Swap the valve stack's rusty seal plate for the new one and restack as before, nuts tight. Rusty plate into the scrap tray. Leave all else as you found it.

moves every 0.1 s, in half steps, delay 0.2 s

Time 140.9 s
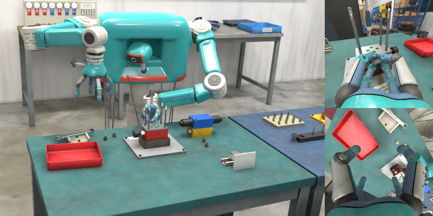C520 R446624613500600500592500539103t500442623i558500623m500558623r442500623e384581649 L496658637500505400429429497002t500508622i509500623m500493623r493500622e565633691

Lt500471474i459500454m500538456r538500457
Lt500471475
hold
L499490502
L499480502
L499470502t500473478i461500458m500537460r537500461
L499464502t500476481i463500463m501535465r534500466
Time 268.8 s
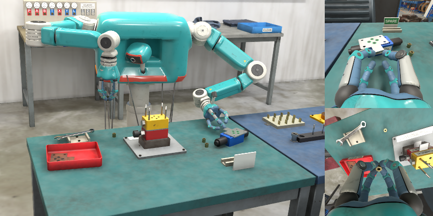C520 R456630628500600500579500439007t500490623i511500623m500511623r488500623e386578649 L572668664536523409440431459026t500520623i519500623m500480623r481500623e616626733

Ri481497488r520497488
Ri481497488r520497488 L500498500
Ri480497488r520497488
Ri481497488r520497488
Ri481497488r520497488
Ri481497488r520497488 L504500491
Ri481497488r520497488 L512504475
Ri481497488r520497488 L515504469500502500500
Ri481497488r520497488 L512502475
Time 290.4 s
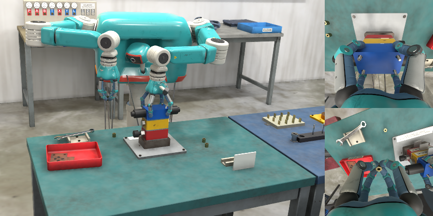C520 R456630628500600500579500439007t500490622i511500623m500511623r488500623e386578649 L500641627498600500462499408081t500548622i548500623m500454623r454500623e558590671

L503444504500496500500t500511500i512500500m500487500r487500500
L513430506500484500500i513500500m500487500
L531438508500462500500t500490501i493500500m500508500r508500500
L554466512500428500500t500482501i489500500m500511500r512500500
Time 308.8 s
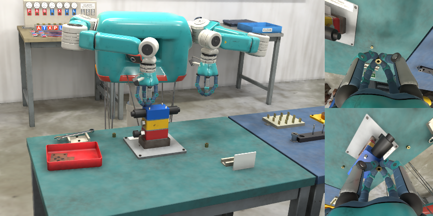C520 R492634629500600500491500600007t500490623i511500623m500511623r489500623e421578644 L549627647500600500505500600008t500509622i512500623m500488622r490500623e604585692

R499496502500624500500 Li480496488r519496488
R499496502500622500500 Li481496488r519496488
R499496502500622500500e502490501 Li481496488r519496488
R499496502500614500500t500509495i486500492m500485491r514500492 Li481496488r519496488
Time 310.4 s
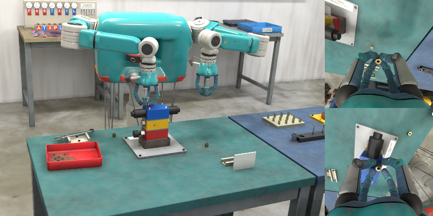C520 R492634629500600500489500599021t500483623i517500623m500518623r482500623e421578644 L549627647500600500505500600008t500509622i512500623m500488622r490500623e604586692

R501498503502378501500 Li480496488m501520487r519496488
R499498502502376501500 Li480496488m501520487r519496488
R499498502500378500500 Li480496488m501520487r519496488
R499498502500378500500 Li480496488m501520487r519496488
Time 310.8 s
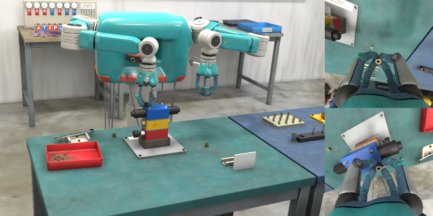C520 R492634629500600500415500553021t500483623i517500623m500518623r482500624e421578644 L549627647500600500505500600008t500509622i512500623m500488622r490500623e604586692

R499498502500378500500 Li480496488m501520487r519496488
R499496502502378501500 Li480496488m501520487r519496488
R499496502502378501500 Li480496488m501520487r519496488
R501498503501378498500 Li480496488m501520487r519496488
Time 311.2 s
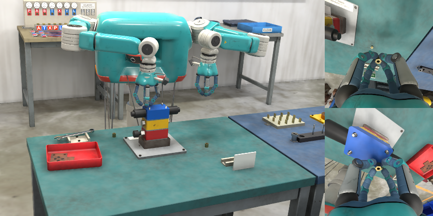C520 R492634629500600500406500467021t500483623i517500623m500518623r482500624e421579644 L549627647500600500505500600008t500509622i512500623m500488622r490500623e604586692

R501498503501378498500 Li480496488m501520487r519496488
R499498502500378500500 Li480496488m501520487r519496488
R499496502500378500500 Li480496488m501520487r519496488
R499496502502378501500 Li480496488m501520487r519496488
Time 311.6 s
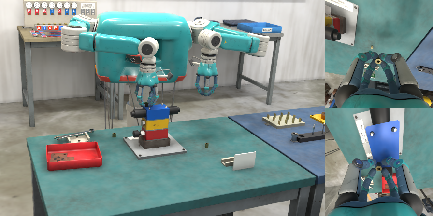C520 R492634629500600500467500406021t500483623i517500623m500518623r482500624e421580644 L549627647500600500505500600008t500509622i512500623m500488622r490500623e604586692

R499498502502378501500 Li480496488m501520487r519496488
R501498503500376500500t500503500i496500500m500496500r505500499 Li480496488m501520487r519496488
R501498503500376500500t500504500r506500499 Li480496488m501520487r519496488
R499496502500386500500i495500500m500495500 Li480496488m501520487r519496488
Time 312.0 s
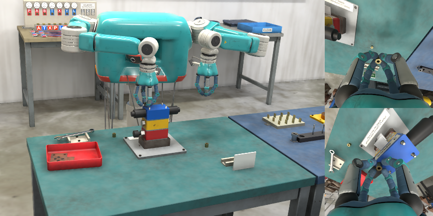C520 R492635629500600500553500415021t500483623i517500623m500518623r482500624e421580644 L549627647500600500505500600008t500509622i512500623m500488622r490500623e604586692

R499498502500428500500t500504500i495500500m500495500r505500500 Li480496488m501520487r519496488
Rt500504500i495500500m500495500r504500500 Li480496488m501520487r519496488
R499498502500496500500t500504500i495500500m500499500r504500500 Li480496488m501520487r519496488
Rt500502499i496500498m500495498r504500498 Li480496488m501520487r519496488
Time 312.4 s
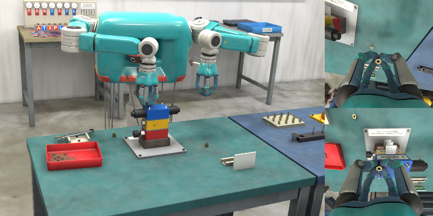C520 R492634629500600500594500466013t500487623i513500623m500513623r488500623e421581644 L549627647500600500505500600008t500509622i512500623m500488622r490500623e604586692

Rt500507496i488500493m500487493r511500493 Li480496488m501520487r519496488
R499498502500508500500t500512492i482500488m500480488r518500488 Li480496488m501520487r519496488
R499498502500550500500i481500487m500480487r518500488 Li480496488m501520487r519496488
R499496502500596500500t500512493i481500488m500481488r517500489 Li480496488m501520487r519496488
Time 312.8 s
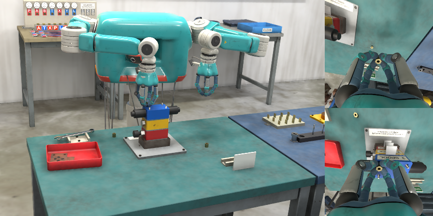C520 R492635629500600500593500464009t500489623i511500623m500512623r490500622e420581644 L549627647500600500505500600008t500509622i512500623m500488622r490500623e604586692

R501496503500618500500 Li480496488m501520487r519496488
R501496503497620501500m500482489 Li480496488m501520487r519496488
R499496502497622501500 Li480496488m501520487r519496488
R499496502498622499500 Li480496488m501520487r519496488
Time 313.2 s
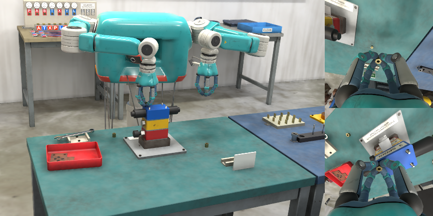C520 R492635629500600500541500409009t500489622i511500623m500511623r490500622e421580644 L549627647500600500505500600008t500509622i512500623m500488622r490500623e604586692

R499496502498622499500 Li480496488m501520487r519496488
R500496500500622500500 Li480496488m501520487r519496488
R500496500500622500500 Li480496488m501520487r519496488
R500496500498624499500 Li480496488m501520487r519496488
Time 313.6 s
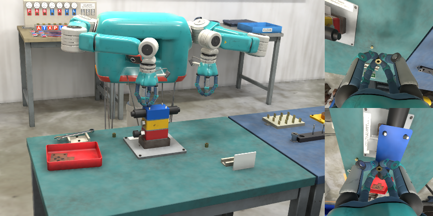C520 R492635629500600500455500411009t500489622i511500623m500511623r490500622e421580644 L549627647500600500505500600008t500509622i512500623m500488622r490500623e604586692

R500496500498624499500 Li480496488m501520487r519496488
R498496499498622499500 Li480496488m501520487r519496488
R498496499497622501500 Li480496488m501520487r519496488
R498496499499622502500 Li480496488m501520487r519496488
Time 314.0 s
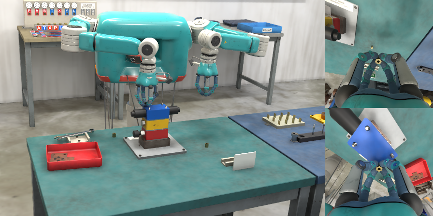C520 R492635629500600500402500480009t500489622i511500623m500511623r490500622e421580644 L549627647500600500505500600008t500509622i512500623m500488622r490500623e604586692

R497496501500622500500 Li480496488m501520487r519496488
R497496501498622499500 Li480496488m501520487r519496488
R497496501497622501500 Li480496488m501520487r519496488
R497496501499622502500 Li480496488m501520487r519496488
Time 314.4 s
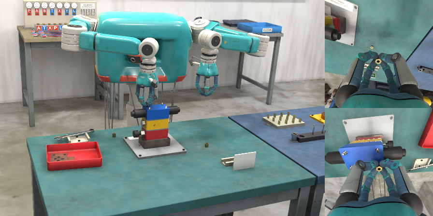C520 R492635629500600500423500564009t500489622i511500623m500511623r490500622e421579644 L549627647500600500505500600008t500509622i512500623m500488622r490500623e604586692

R497496501500624500500 Li480496488m501520487r519496488
R497496501500624500500 Li480496488m501520487r519496488
R496496503500622500500 Li480496488m501520487r519496488
R496496503500622500500 Li480496488m501520487r519496488
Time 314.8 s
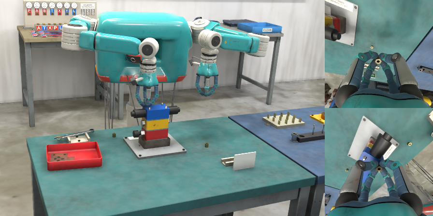C520 R492635629500600500503500600009t500489622i511500623m500511623r490500622e421578644 L549627647500600500505500600008t500509622i512500623m500488622r490500623e604586692

R496496503500622500500 Li480496488m501520487r519496488
R498496504499622502500 Li480496488m501520487r519496488
R498496504499622502500 Li480496488m501520487r519496488
R498496504500614500500t500509495i485500492m500486492r513500493 Li480496488m501520487r519496488
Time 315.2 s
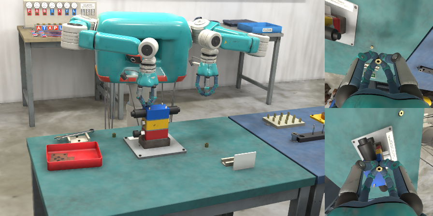C520 R492635629500600500580500561009t500489622i511500623m500511623r490500622e421577644 L549627647500600500505500600008t500509622i512500623m500488622r490500623e604586692

R498494504498572499500t500503499i495500498m500495498r504500498 Li480496487m501520487r519496488
R498494504500520500500t500499500i501500500m500501500r499500500 Li480496487m501520487r519496488
R499494502500456500500t500498500i502500500m500502500r498500500 Li480496488m501520487r519496488
R499496502500406500500t500497499i503500499m500503499r497500499 Li481496488m501520487r519496488
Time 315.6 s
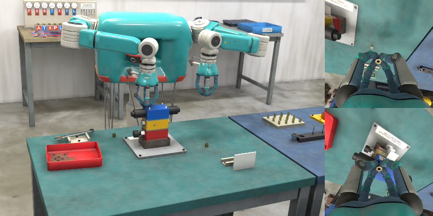C520 R492635629500600500599500512011t500488623i512500623m500513623r489500623e421576645 L549627647500600500505500600008t500509622i512500623m500488622r490500623e604586692

R499496502500382500500t500497499i503500499m500503499r497500499 Li481496488m501520487r519496488
R499498502502378501500i503500500 Li481496488m501520487r519496488
R499498502500378500500 Li481496488m501520487r519496488
R501498503500378500500 Li481496488m501520487r519496488
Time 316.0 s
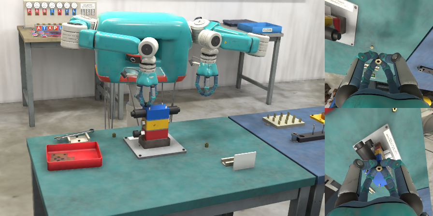C520 R492634629500600500562500578017t500485622i515500622m500516622r486500622e421577644 L549627647500600500505500600008t500509622i512500623m500488622r490500623e604586692

R501496503500378500500t500499501i501500500r498500501 Li481496488m501520487r519496488
R501498503500378500500t500498501i501500500m500501500 Li481496488m501520487r519496488
R499498502500378500500i501500500r498500501 Li481496488m501520487r519496488
R499498502500378500500m500501501r498500501 Li481496488m501520487r519496488
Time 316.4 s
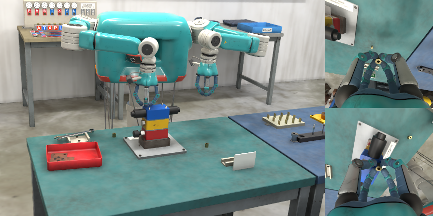C520 R492635629500600500478500597019t500484622i516500623m500517622r484500622e421578644 L549627647500600500505500600008t500509622i512500623m500488622r490500623e604586692

R499496502500378500500 Li481496488m501520487r519496488
R499498502502378501500i501500500 Li481496488m501520487r519496488
R499498502502378501500 Li481496488m501520487r519496488
R499498502500378500500 Li481496488m501520487r519496488
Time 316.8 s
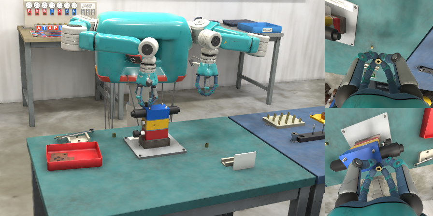C520 R492635629500600500410500543022t500483623i517500623m500518623r483500623e421579644 L549627647500600500505500600008t500509622i512500623m500488622r490500623e604586692

R499498502500378500500 Li481496488m501520487r519496488
R499496502500378500500t500503500i496500500m500495500r504500500 Li481496488m501520487r519496488
R501496503500378500500t500504500m500494500r505500500 Li481496488m501520487r519496488
R501498503502386501500r505500500 Li481496488m501520487r519496488
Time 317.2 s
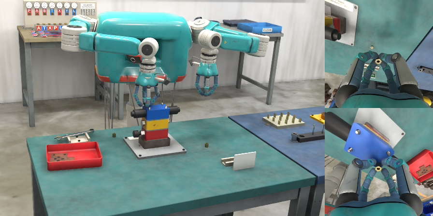C520 R492635629500600500410500457021t500483623i517500623m500517624r483500623e421580644 L549627647500600500505500600008t500509622i512500623m500488622r490500623e604586692

R499498502502426501500t500504500i495500500m500494499r506500499 Li481496488m501520487r519496488
Rt500504500i495500500m500494499r506500499 Li481496488m501520487r519496488
Rt500503500m500494500r506500500 Li483496490m501519488r517496490
Rt500502499i496500498m500496498r504500498 Li483496489m501518488r517496489
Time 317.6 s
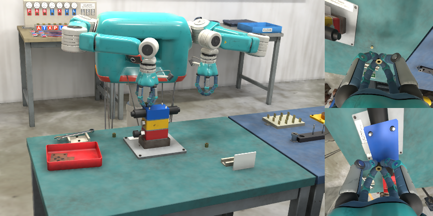C520 R492635629500600500446500416011t500487623i513500624m500511624r488500623e421580644 L549627647500600500505500600005t500509622i510500622m500490621r491500622e604586692

R501498503500508500500t500510495i485500492m500485492r515500492 Lt500490494i483500490m500514492r517500489
R501498503500546500500t500520487i472500479m500472478r528500478 Lm500514491
R501496503498588499500t500529476i462500462m500462461r538500461
R502494505498608499500t500531473i461500458m500461457r539500457
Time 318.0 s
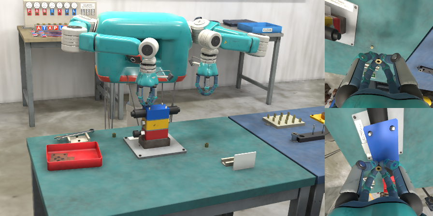C520 R492635629499600500435500424004t500489623i510500622m500507622r491500623e421580644 L549627647500600500505500600003t500508622i509500622m500491621r492500622e604586692

R503494504498612499500r539500456
R503494504498614499500
R504494502498614499500i461500458
R504494502498614499500
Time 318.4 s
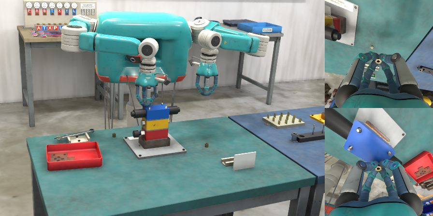C520 R492635629499600500400499494002t500490622i509500622m500506622r492500622e421580644 L549627647500600500505500600004t500508622i509500622m500491621r492500622e604586692

R502494501498614499500
R503494499498616499500
R503494499498616499500
R504494497498616499500
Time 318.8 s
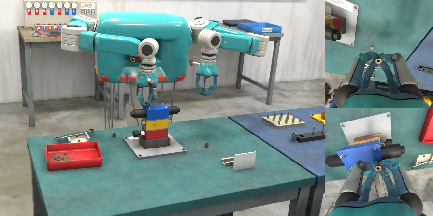C520 R492635630500600501428499570003t500489622i509500622m500506622r492500622e421579644 L549627647500600500505500600006t500509622i511500623m500490621r491500622e604586692

R502494496497616501500 Lt500489493
R500494496497616501500
R500494496497608501500
R495494497498570499500t500530474i459500456m500462455r535500461
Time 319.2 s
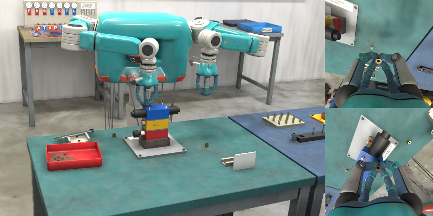C520 R493635630500600501503499600002t500490622i511500623m500506622r495500621e421578644 L549627647500600500505500600005t500509622i510500622m500490621r491500622e604586692

R491494500498530499500
Rm500463457r534500460
R491496500
Rt500529475i458500456m500463458r534500461
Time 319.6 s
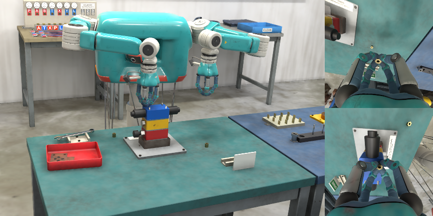C520 R493635629501600501533499594001t500491622i512500623m500505622r496500621e421578644 L549627647500600500505500600003t500507621i509500622m500491621r492500622e604586692

R491494500t500521483i465500470m500471472r526500474
Rt500504495i486500490m500493492r505500493
R491492500t500491501i505500499m500512501r486500502
R488488501t500488502i508500499m500516502r483500503 L495496502500494500500
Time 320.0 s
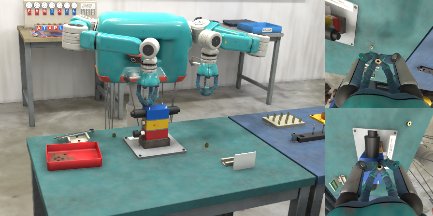C520 R493635629501600501533499594001t500491621i512500624m500505621r496500620e421578644 L549627647500600500505500600003t500507621i509500622m500491621r493500622e604586692

R490466502t500488503i510500501m500516503r482500504 L477496492500460500500
R490454506499492502500t500495502i505500501m500508502r492500503 L458496480498422499500
R465466519500454500500t500501501i500500501m500501501r499500501 L434498467497402496500
R437488534500414500500t500503500m500498500r503500500 L414498457497398496500
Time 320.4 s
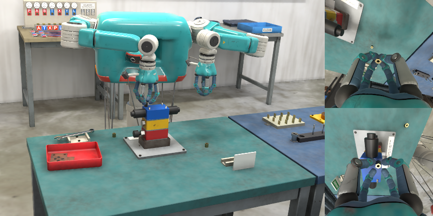C520 R492629629500600500531500595028t500479623i520500623m500520623r479500623e420575645 L545627645500600500477500597004t500508621i510500622m500490621r492500622e601586688

R421506540500396500500m500497500 L399496452496396498500
R420516542502392501500 L399496452496396498500e404494450
R425526542502390501500 L406498456496396498500e406492460
R428540541500388500500 L413498459495396497500e409492468
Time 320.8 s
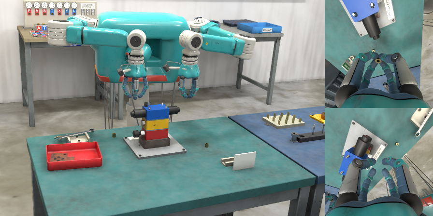C520 R477630637500600500463500593023t500482623i518500623m500518623r482500623e404576645 L525627634500600501416500554007t500509622i511500623m500489622r491500622e582586677

R435562535500390500500 L435504469495398497500e433500482
R443582531502390501500 L462512482496406498500e460508492
R459596525502390501500 L486508493497440501500
R471602519502390501500 L496502500
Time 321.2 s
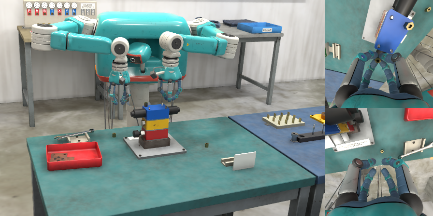C520 R462643644500600500407500537022t500482623i518500623m500518623r482500623e390583648 L511629627501600500401501484008t500509622i512500623m500488622r491500622e567585672

R478588514500390500500 Li479500487m500518489r517500489
R485562508500396500500
R491532505500434500500
R498510504500476500500
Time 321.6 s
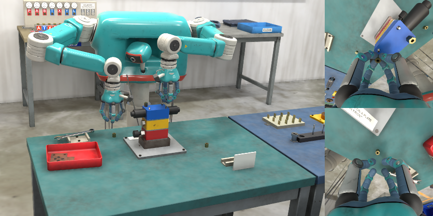C520 R457662647500600500409500460022t500482623i518500623m500518623r482500623e386592650 L510629627500600500403500474008t500510622i512500623m500488622r491500622e566586672

R499498502500496500500
hold
hold
L495504497
L493512492
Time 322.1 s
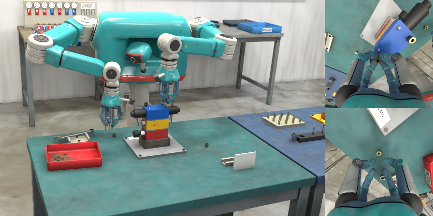C520 R457664647500600500414500450022t500482623i518500623m500518623r482500623e386592650 L511629627500600500403500475008t500510622i512500623m500488622r491500622e566586672

L494514495
L496510498
L499508502m501518489r517500490
L499508502m501518489
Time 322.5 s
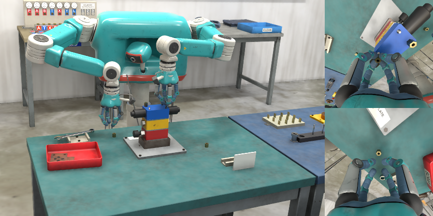C520 R457663647500600500414500450022t500482623i518500623m500518623r482500623e386592650 L509632626500600500403500475008t500510622i512500623m500488622r491500622e564587672

L498506504m501518489
Lm501518490
Lm502518489
Lm502518489
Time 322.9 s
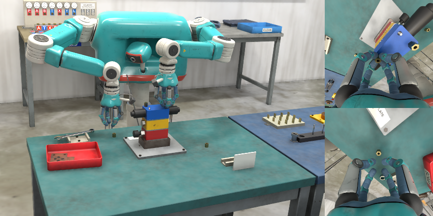C520 R457663647500600500413500450022t500482623i518500623m500518623r482500623e386592650 L509634625500600500403500475008t500510622i512500623m500488622r491500622e564588672

R502500501 L501498503500508500500m502518489
R509516500 L501498503502548501500m502518489
R516532499e523516493 L501500503502592501500m502518489
R516536499 L501500503502614501500m502518489
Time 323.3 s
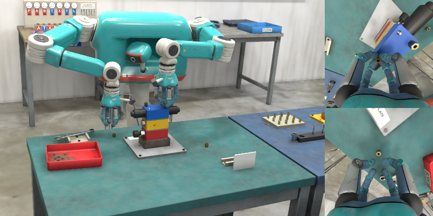C520 R458665647500600500413500450022t500482623i518500623m500518623r482500623e387593649 L509634625500600500401500489008t500510622i512500623m500488622r491500622e564588672

R512534497 L499500502504620502500m502518489e502494501
R505530498 L499500502504622500500m502518489
R501528503t500504500i495500500m500495500r504500500 L499500502502620501500m502518489r517500490
R499518502t500505500m500494500r505500500 L499500502502620501500m502518489
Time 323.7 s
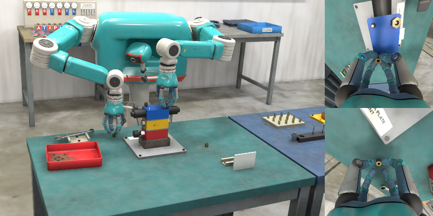C520 R461673646500600500413500450022t500482623i518500623m500518623r482500623e391597649 L510634625500600500427500568008t500510622i512500623m500488622r491500623e565587672

Rt500505500i494500500r505500500 L499500502504622502500t501487492m502518489
R499498502t500505500i494500500m500494500r505500500 L499500502504622500500m502518489e496492498
Rt500505500i494500500m500494500r505500500 L498500504504620502500t501487492m502518489
Rt500501500i499500500m500499500 L498500504502620501500t501487492m502518489
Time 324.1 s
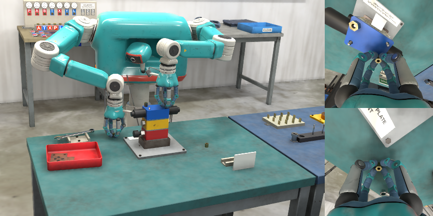C520 R461675646500600500413500450012t500487623i513500624m500512624r487500623e391599649 L510634625500600500506500600008t500510622i512500623m500488622r491500623e565586671

Rt500505497i491500495m500491495r508500496 L498500504502620501500t501487492m502518489
Rt500510494i484500490m500484490r515500491 L498500504504620502500t501487492m502518489
Rt500514491i479500486m500479486r520500487 L498500504504620500500t501487492m502518489e496492498
Ri480500487 L498500504503622499500t501487492m502518489
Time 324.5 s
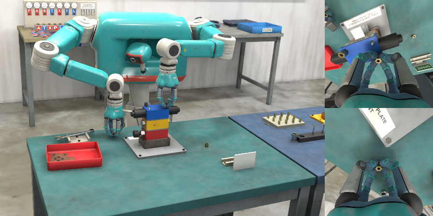C520 R460675646500600500413500450009t500488623i511500624m500511624r488500624e391599649 L510634625500600500581500559008t500510622i512500623m500488622r491500623e565586672

Ri481500488 L498500504502622501500t501487492m502518490
Rm500481488 L500500504504620502500t501487492m502518490
L500500504504620500500t501487492m502518490
L500500504503620499500t501487492m502518489e498494499
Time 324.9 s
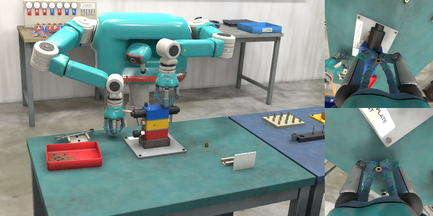C520 R461675646500600500413500450008t500489623i510500623m500510623r489500623e391599649 L510634625500600500597500475008t500510622i512500623m500488622r490500623e565585671

L502500505502620501500t501487492m502518490
L502500505504620502500t501487492m502518490
L502500505504620500500i480500488m502518490
L503500504503620499500t501486492m502518490
